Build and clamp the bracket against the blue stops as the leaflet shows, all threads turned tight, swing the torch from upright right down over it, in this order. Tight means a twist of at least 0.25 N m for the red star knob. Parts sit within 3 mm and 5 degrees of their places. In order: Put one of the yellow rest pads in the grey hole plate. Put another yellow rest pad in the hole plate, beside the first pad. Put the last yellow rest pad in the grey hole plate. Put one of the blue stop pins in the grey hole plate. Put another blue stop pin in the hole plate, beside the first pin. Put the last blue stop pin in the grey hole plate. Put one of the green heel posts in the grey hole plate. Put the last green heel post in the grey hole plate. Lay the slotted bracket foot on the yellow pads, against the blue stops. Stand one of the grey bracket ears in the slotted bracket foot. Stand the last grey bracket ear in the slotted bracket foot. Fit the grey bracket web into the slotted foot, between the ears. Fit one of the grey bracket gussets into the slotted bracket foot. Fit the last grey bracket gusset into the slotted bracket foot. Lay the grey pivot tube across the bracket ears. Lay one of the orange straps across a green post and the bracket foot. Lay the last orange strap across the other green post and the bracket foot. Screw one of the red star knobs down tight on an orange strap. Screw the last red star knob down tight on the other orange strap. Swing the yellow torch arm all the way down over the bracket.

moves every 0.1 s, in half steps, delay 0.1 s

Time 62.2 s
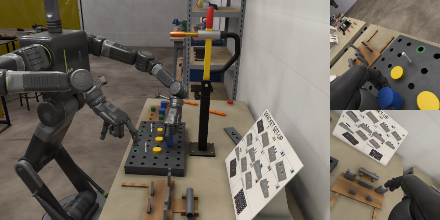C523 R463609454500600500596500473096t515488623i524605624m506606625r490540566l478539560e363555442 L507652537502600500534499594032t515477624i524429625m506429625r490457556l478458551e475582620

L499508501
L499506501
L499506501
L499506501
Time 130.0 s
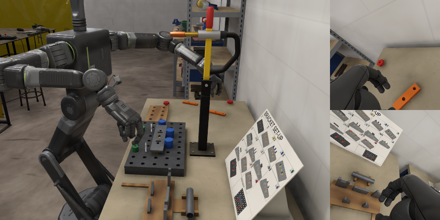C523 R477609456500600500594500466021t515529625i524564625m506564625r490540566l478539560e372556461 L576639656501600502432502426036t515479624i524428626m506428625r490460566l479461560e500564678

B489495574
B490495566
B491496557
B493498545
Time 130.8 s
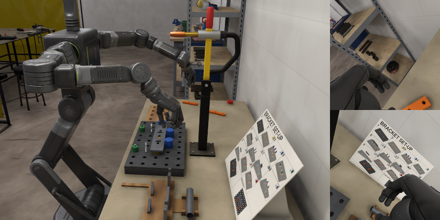C523 R506609481500600500600500494021t515529625i524565625m506564625r490540566l478539560e407556457 L545639702501600502456502410036t515479624i524428626m506428625r490460566l479461560e463564703

hold
hold
hold
hold
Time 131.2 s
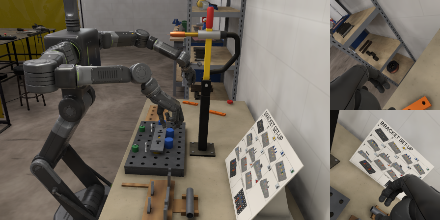C523 R506609481500600500600500493021t515529625i524565625m506564625r490540566l478539560e407556457 L545639701500600502456502410036t515479624i524428626m506428625r490460566l479461560e463564703

R497498506504502498500
R500498514511504500500
R501498523520508499500
R502494532528512499500
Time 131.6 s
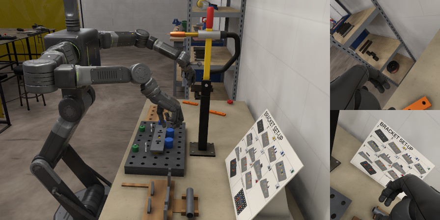C523 R506609483500600506600501491021t515529625i524565625m506564625r490540566l478539560e407556457 L545639701500600502456502410036t515479624i524428626m506428625r490460566l479461560e463564703

R501492542537516499500
R503490552547520500500
R506486558554524501500
R507478562562530504500
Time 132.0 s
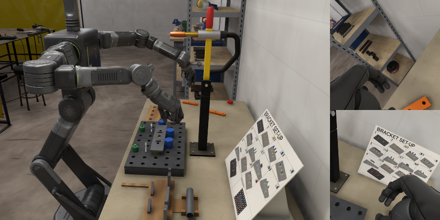C523 R507608492501596529598504481021t515529625i524565625m506564625r490540566l478539560e407556457 L545639701500600502456502410036t515479624i524428626m506428625r490460566l479461560e463564703

R510470565569534505500e501496501
R513462565578538508500e500494503
R519452562587542510500e500496500
R523444555592548516500e500502500
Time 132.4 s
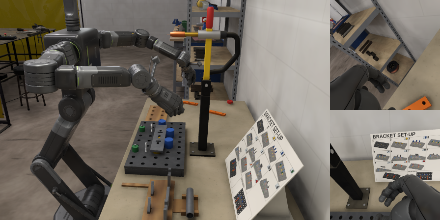C523 R510600507511568573590525464021t515529625i524565625m506564625r490540566l478539560e407556457 L545639701500600502456502410036t515479624i524428626m506428625r490460566l479461560e463564703

R527436542598550521500e500502500
R531432529604554524500
R536430512608556528500
R540432496613560532500e499500501
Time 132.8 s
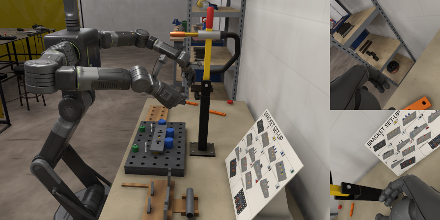C523 R516587514530521593572558463021t515529625i524565625m506564625r490540566l478539560e407556457 L545639701500600502456502410036t515479624i524428626m506428625r490460566l479461560e463564703

R540440478616560538500e500496503
R543448461619560540500e501496501
R541462445621560543500e500502500
R536478432624562546500e500504500
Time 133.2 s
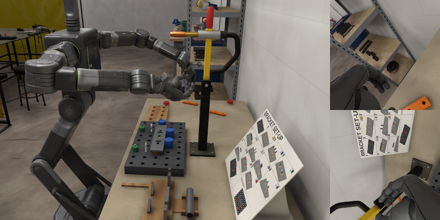C523 R526575508566469569543590499021t515529625i524565625m506564625r490540566l478539560e407556457 L545639701500600502456502410036t515479624i524428626m506428625r490460566l479461560e463564703

R530498424624562546500e500504500
R525518419626564547500
R515538418626564547500
R505552422623564547500
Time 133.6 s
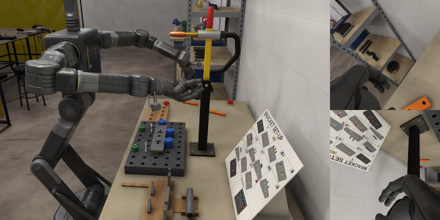C523 R534576489595469496527573563021t515529625i524565625m506564625r490540566l478539560e408556457 L545639701500600502456502410036t515479624i524428626m506428625r490460566l479461560e463564703

R494568431622564546500
R486574442619564546500
R476584453617566545500
R469584463612566542500
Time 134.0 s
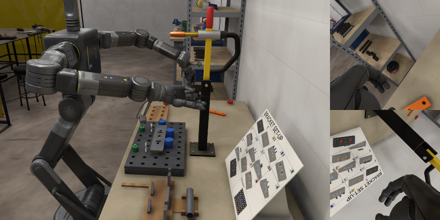C523 R532591476588514454541528587021t515529625i524565625m506564625r490540566l478539560e408556457 L545639701500600502456502410036t515479624i524428626m506428625r490460566l479461560e463564703

R461586471606568539500
R457582481599566538500e504500501
R452578487592566537500e506498503
R453570494582566536500e506496503
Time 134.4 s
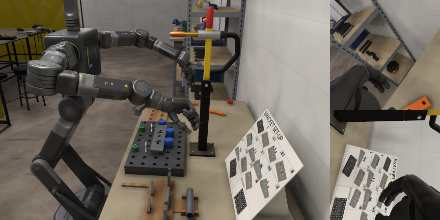C523 R523611470549573453578487562021t515529625i524565625m506564625r490540566l478539560e409556457 L545639701500600502456502410036t515479624i524428626m506428625r490460566l479461560e463564703

R452564499573564533500e503500503
R458552501563558529500e504500501
R459542503555552527500e501496501
R463534504546546524500
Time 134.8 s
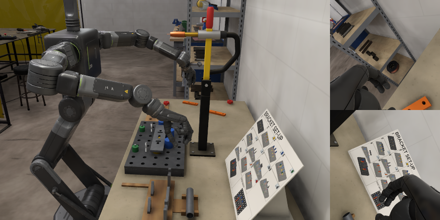C523 R514622471520595475596486525021t515529625i524565625m506564625r490540566l478539560e409557457 L545639701500600502456502410036t515479624i524428626m506428625r490460566l479461560e463564703

R469526507537540522500
R475520506529532516500
R480514506522524512500
R486508503514516508500
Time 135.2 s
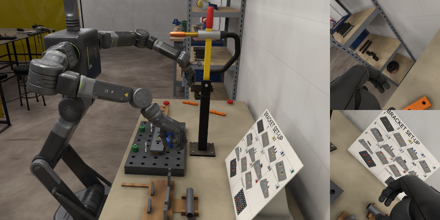C523 R508628472503600495600497498021t515529625i524565625m506564625r490540566l478539560e410557458 L545639701500600502456502410036t515479624i524428626m506428625r490460566l479461560e463564703

R492502503509508505500
R496500502
hold
hold
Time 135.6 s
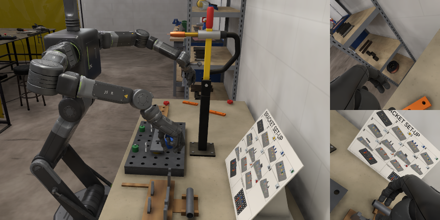C523 R507629473500600500600500493021t515529625i524565625m506564625r490540566l478539560e410557458 L545639701500600502456502410036t515479624i524428626m506428625r490460566l479461560e463564703

hold
R496516499499502499500 L499496501
R493538496 L499494501
R491570497
R494584497
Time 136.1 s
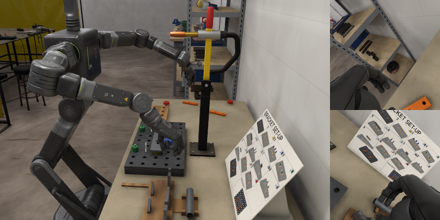C523 R506635472500600500600500492021t515529625i524565625m506564625r490540566l478539560e411558458 L545639701500600502456502410036t515479624i524428626m506428625r490460566l479461560e463564703

R497578500 L497496500
R497558500
R499532501
hold
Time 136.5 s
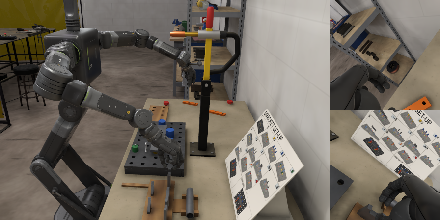C523 R506648472500600500600500492021t515529625i524565625m506564625r490540566l478539560e415561459 L545639701500600502456502410036t515479624i524428626m506428625r490460566l479461560e463564703

hold
hold
hold
R497512500
R497526500
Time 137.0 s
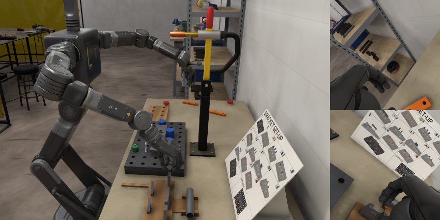C523 R506648472500600500600500492021t515529625i524565625m506564625r490540566l478539560e415561459 L545638701500600502456502410036t515479624i524428626m506428625r490460566l479461560e463564703

R496538502
R499538501
R499536501
R499530501t500504500i500498500m500498500
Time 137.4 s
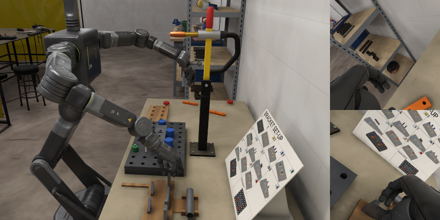C523 R506655472500600500600500492021t515529625i524565625m506564625r490540566l478539560e417563460 L545638701500600502456502410036t515479624i524428626m506428625r490460566l479461560e463564703

R499518501t500506500i500496500m500495500
R497506500t500506500
Rt500506500i500496500m500495500 L499498501
Rt500505500i500496500m500495500
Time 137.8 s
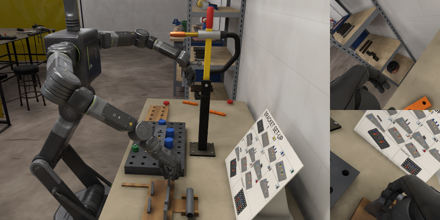C523 R506659472500600500600500492011t515534625i524561625m506560625r490540566l478539560e419565460 L545639701500600502456502410036t515479624i524428626m506428625r490460566l479461560e463564703

Rt500505500i500496500m500495500
Rt500500499i500496500m499500500
Rt500505499i500499500m500498499
Rt501512496i499497498m500495497r500500498l501500498
Rt502519493i499494497m500492496r500500497
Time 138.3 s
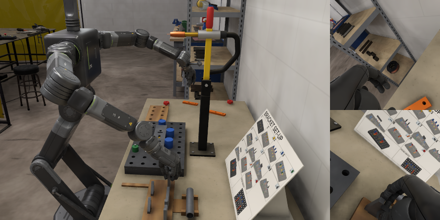C523 R506659472500600500600500492008t515535625i524558626m506558626r490540566l478539560e419565460 L545639701500600502456502410036t515479624i524428626m506428625r490460566l479461560e463564703

R499494501t502519493i498492497m499491496l501500497
R499472501r500500497
R499446510500496500500r500500497l501500497
R496428543500480500500r500500497
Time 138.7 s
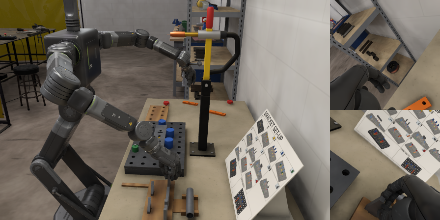C523 R506658472500600500600500492005t515538624i523558625m506558625r490540563l479539557e419565460 L545639701500600502456502410036t515479624i524428626m506428625r490460566l479461560e463564703

R491424582500462500500r500500497l500500498
R488434612500446500500r500500497l500500498
R487444625500438500500e510480501
R488454629499436501500t501517494r500501497l500501498e526482505
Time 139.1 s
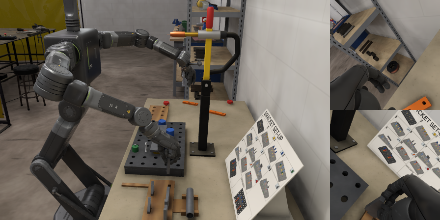C523 R505645484500600500599500512005t515538624i523558625m506558625r490540560l479539554e415561459 L545638701500600502456502410036t515479624i524428626m506428625r490460566l479461560e463564703

R488456632500436500500e533484509
R488462629501436501500e540488513
R485466629501436501500e550488520
R485474629501436501500r499501499l500501499e564492525
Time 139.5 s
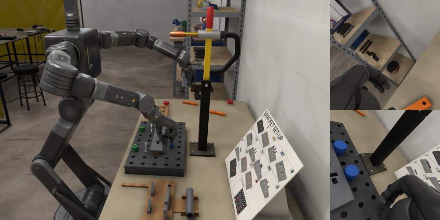C523 R502638508500600499586500551005t515538624i523558625m506558625r491541557l479540552e420558460 L545639701500600502456502410036t515479624i524428626m506428625r490460566l479461560e463564703

R485480629500436500500e570496531
R487484628501436499500e572500535
R485490626500436500500r500502499l500501499e580504543
R487492628501436501500e585510553
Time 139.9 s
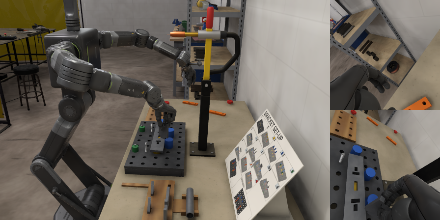C523 R499634535500600499553501585005t515538625i523558625m506558625r490541556l478541551e436557468 L545639702500600502456502410036t515479624i524428626m506428625r490460566l479461560e463564703

R487496625501438501500e585512558
R486510611501446501500
R490524587501456499500
R492540553501474499500
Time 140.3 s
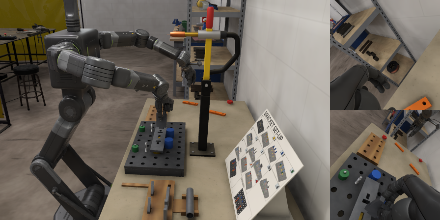C523 R497634555500600499521501598005t515538624i523558625m506558625r490543556l478542550e448558476 L545639702500600502456502410036t515479624i524428626m506428625r490460566l479461560e463564703

R494546521501488499500
R496534502
hold
hold
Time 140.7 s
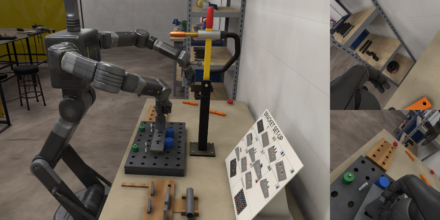C523 R496643562500600499508501600005t515538625i523558625m506558625r490543556l478542550e453564482 L545639702500600502456502410036t515479624i524428626m506428625r490460566l479461560e463564703

hold
hold
R497498497504496501500
R496500493510494501500
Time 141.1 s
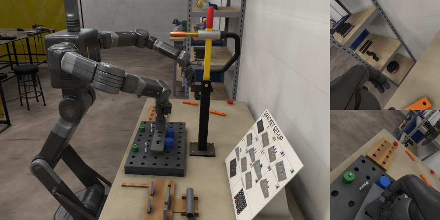C523 R496643562500600500508500600005t515538625i523558625m506558625r490543556l478542550e453565481 L545639702500600502456502410036t515479624i524428626m506428625r490460566l479461560e463564703

R495504490
R497508494
R497510497
R497510500
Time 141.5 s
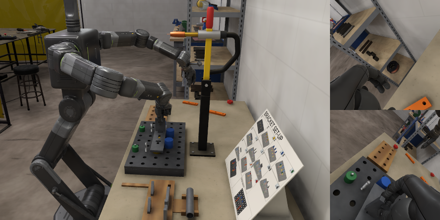C523 R496644561499600504506496600005t515538625i523558625m506558625r490543556l478542550e451568480 L545639702500600502456502410036t515479624i524428626m506428625r490460566l479461560e463564703

R497508500t500516494
R497508500
R499506499
hold
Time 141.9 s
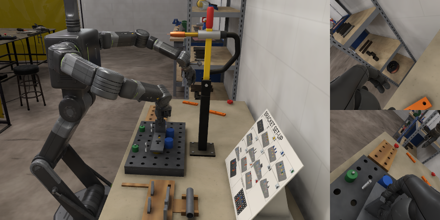C523 R496646562499600504506496600005t515538624i523558625m506558625r490543556l478542550e451569481 L545639702500600502456502410036t515479624i524428626m506428625r490460566l479461560e463564703

hold
R499500499
hold
R499498499
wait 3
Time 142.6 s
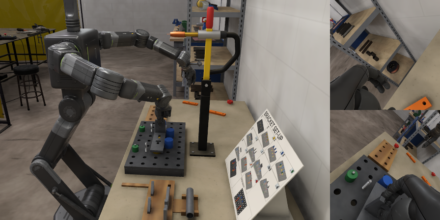C523 R496646562499600504506496600005t515538624i523558625m506558625r490543556l478542550e451569481 L545639702500600502456502410036t515479624i524428626m506428625r490460566l479461560e463564703

R499496499
hold
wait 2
R497500500t500512496i499494498m500493497
Rt500503499i500498499m500498499
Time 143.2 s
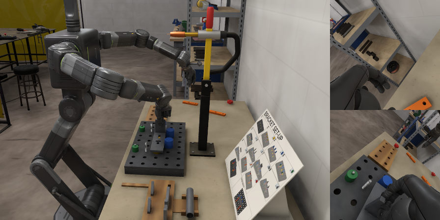C523 R496646561499600504506496600005t515538624i523558625m506558625r490543556l478542550e451569481 L545639702500600502456502410036t515479624i524428626m506428625r490460566l479461560e463564703

R499502499t500499500i500501500m500501500
Rt500499500i500502500m500502500
Rt500498500i500502500m500502500
Rt500498500i500503500m500502500
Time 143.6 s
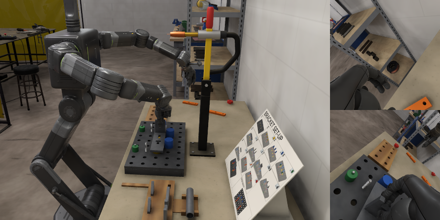C523 R496647561499600504506496600009t515536625i523560625m506560626r490543556l478542550e451569481 L545639702500600502456502410036t515479624i524428626m506428625r490460566l479461560e463564703

Rt500493500i500506500m500506500r500499502l500499501
R497498500500498500500t500492500i500507500m500506500r500498504l500499503
Ri500504500l501498506
Rr500499506l500499504
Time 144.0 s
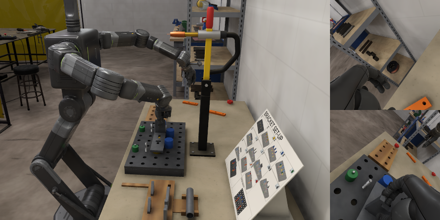C523 R496647561499600504505496600021t515529625i523566625m506565626r490542558l478541552e452570481 L545639702500600502456502410036t515479624i524428626m506428625r490460566l479461560e463564703

Rr500499505
Rr500500504l500500502
Rr500500502
Rr500500502
Rl500500502
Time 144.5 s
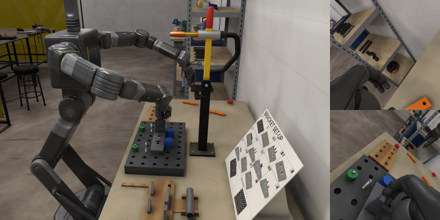C523 R496647562499600504505496600024t515527625i523566625m506566626r490540565l478540558e452570481 L545639702500600502456502410036t515479624i524428626m506428625r490460566l479461560e463564703

Rr500500502
Rr500500501
Rl501500501
R499494499l501499501
R499474499
R497444497
R498408493500502500500
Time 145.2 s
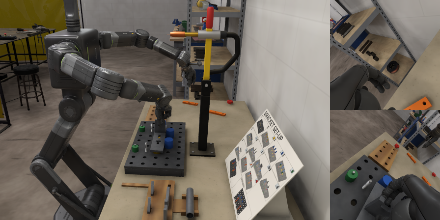C523 R496645562499600504505496600024t515527625i523566625m506566626r490540566l479539560e452569481 L545639702500600502456502410036t515479624i524428626m506428625r490460566l479461560e463564703

R498386482500506500500t500502500i500498500m500498500e480442478
R500382453500516500500t501506499m500497499e458436460
R500398418500528500500t500502500m500498500
R500442384499540501500
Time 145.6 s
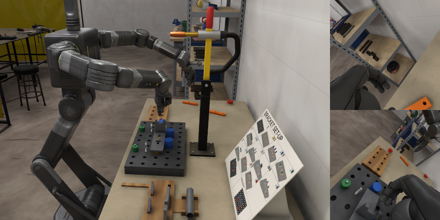C523 R496626558500600504509496599021t515529625i523565625m506565626r490540566l479539560e447559476 L545638702500600502456502410036t515479624i524428626m506428625r490460566l479461560e463563703

R500472366499546501500
R502504356499548501500t500499500e402502449
R504514353499550501500e408504457
R504520356499548501500e416508467
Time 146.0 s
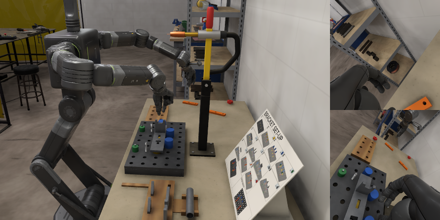C523 R497620531500600503540497591020t515530625i523565625m506564626r490540566l479539560e425557462 L545639701500600502456502410036t515479624i524428626m506428625r490460566l479461560e463564703

R503524357499548501500e423510474
R503530357497548500500e432512479
R504530358497550500500e442510486
R503532360497548500500e452510490
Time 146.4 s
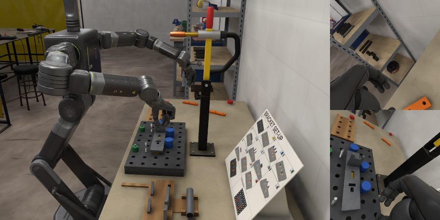C523 R498624507501600503564498577020t515529624i523565625m506564626r490540566l479539560e414558459 L545639701500600502456502410036t515479624i524428626m506428625r490460566l479461560e463564703

R503534360499548501500e463508493
R503536360499548501500
R503538363497548500500
R503542363497548500500
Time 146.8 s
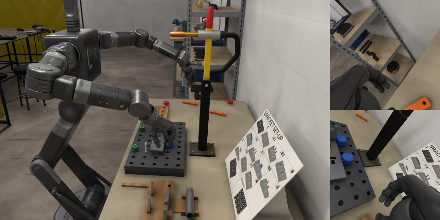C523 R500631481500600502585499553020t515529624i523565625m506564626r490540566l479539560e407560457 L545639701500600502456502410036t515479624i524428626m506428625r490460566l479461560e463564703

R503542363497548500500
R503542363497548500500
R503542366497546500500
R503542371499544499500e538514506
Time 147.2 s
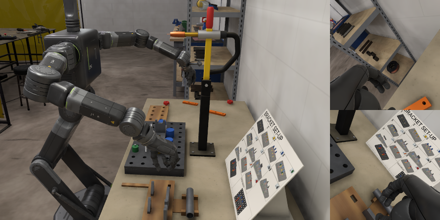C523 R501639454500600501597500524020t515529624i523565625m506564626r490540566l479539560e407562457 L545638701500600502456502410036t515479624i524428626m506428625r490460566l479461560e463564703

R505538381499542499500
R504530405497534500500
R502520436497522500500
R500510467497512500500
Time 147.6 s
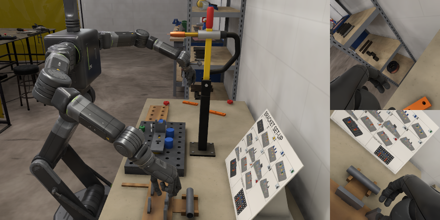C523 R502647430500600501600500495020t515529624i523564625m506564626r490540566l479539560e415566459 L545639701500600502456502410036t515479624i524428626m506428625r490460566l479461560e463564703

hold
hold
hold
hold
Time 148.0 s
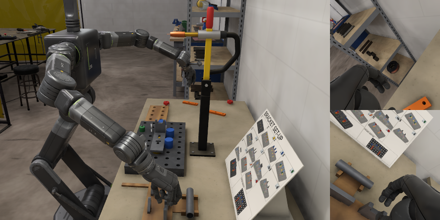C523 R502648427500600500600500492020t515529624i523564625m506564626r490540566l479539560e416567459 L545638701500600502456502410036t515479624i524428626m506428625r490460566l479461560e463564703

R499500501
R499512504
R499526504
R499534504503498500500
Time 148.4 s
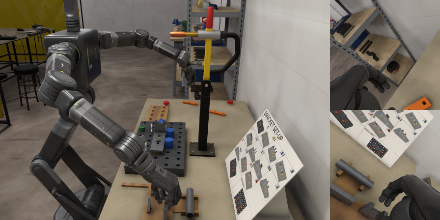C523 R502651427500600500600500492020t515529624i523564625m506564626r490540566l479539560e417568460 L545638701500600502456502410036t515479624i524428626m506428625r490460566l479461560e463564703

R500536503
R500534503
R499530504t500503500i500498500m500497500
R499516501t500505500i500496500m500494500
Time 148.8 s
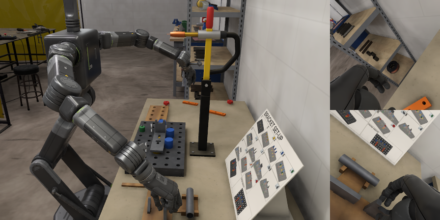C523 R503658427500600501600500493019t515530624i523564625m506564626r490540566l479539560e420573461 L545639701500600502456502410036t515479624i524428626m506428625r490460566l479461560e463564703

Rt500505500
R499498501t500505500i500496500m500494500
R497498503t500505500i500495500m500494500
Rt500503500m500494500
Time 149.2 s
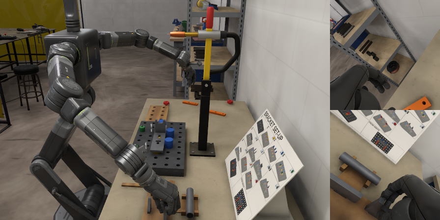C523 R503659427500600501600500492009t515534625i523560625m506558626r490540566l479539560e420573462 L545638701500600502456502410036t515479624i524428626m506428625r490460566l479461560e463564703

Rt500499500i500495500m500499499
Ri500495500
Rt500503499i500498500m500498499
Rt501511497i500498499m500494498r500500499l500500499
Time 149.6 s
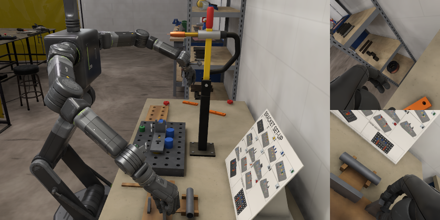C523 R503659427500600501600500492008t515533625i524555626m507556626r490540566l479539560e420573462 L545638701500600502456502410036t515479624i524428626m506428625r490460566l479461560e463564703

Rt502518495i499496498m499491497r500500497l500500497
Rt502521493i498493497m499489495l501500497
R499494501i498492497r500500497
R499474501t502518493i498491496r500500497l501501497
